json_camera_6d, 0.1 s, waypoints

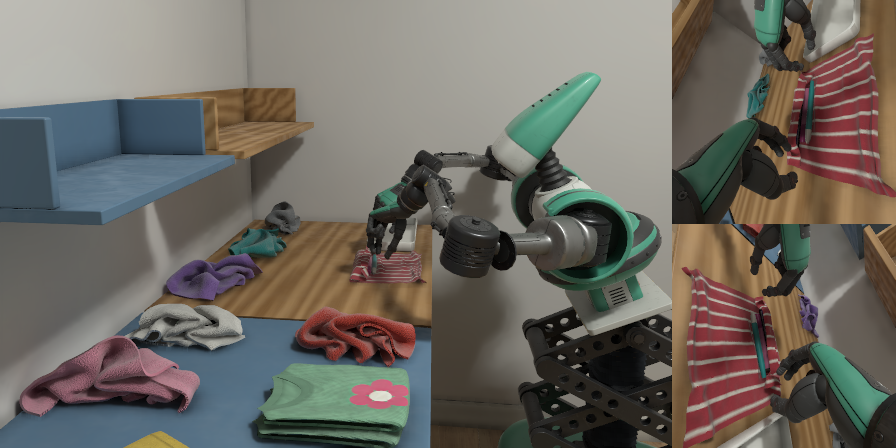R 141 17 1778, -23 88 42, -76 10 -64, 30, tips 15 25 124, 24 69 125, 7 70 125, -10 40 66, -21 39 60. L 114 67 1575, -27 96 8, 57 23 -79, 30, tips 15 -24 124, 24 -69 126, 6 -69 125, -10 -40 66, -21 -39 59. Base. Camera 511, 0 -97 -23
{"right": {"position": [0.141, 0.017, 1.778], "rotation": [0.601, 0.467, -0.648, -0.764, 0.099, -0.638], "gripper": 0.030, "thumb": [0.015, 0.025, 0.124], "index": [0.024, 0.069, 0.125], "middle": [0.007, 0.070, 0.125], "ring": [-0.010, 0.040, 0.066], "little": [-0.021, 0.039, 0.060]}, "left": {"position": [0.114, 0.067, 1.575], "rotation": [0.774, 0.171, 0.609, 0.571, 0.226, -0.789], "gripper": 0.030, "thumb": [0.015, -0.024, 0.124], "index": [0.024, -0.069, 0.126], "middle": [0.006, -0.069, 0.125], "ring": [-0.010, -0.040, 0.066], "little": [-0.021, -0.039, 0.059]}, "base": [0.000, 0.000, 0.000]}

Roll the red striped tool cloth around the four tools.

{"right": {"position": [0.148, 0.013, 1.779], "rotation": [0.437, 0.375, -0.818, -0.895, 0.090, -0.437], "gripper": 0.030, "thumb": [0.015, 0.024, 0.124], "index": [0.024, 0.070, 0.125], "middle": [0.006, 0.070, 0.125], "ring": [-0.010, 0.040, 0.066], "little": [-0.021, 0.039, 0.060]}, "left": {"position": [0.119, 0.062, 1.575], "rotation": [0.663, 0.006, 0.749, 0.739, 0.159, -0.655], "gripper": 0.030, "thumb": [0.015, -0.024, 0.124], "index": [0.023, -0.070, 0.125], "middle": [0.006, -0.069, 0.126], "ring": [-0.010, -0.040, 0.066], "little": [-0.021, -0.039, 0.059]}, "base": [0.001, 0.000, 0.000]}
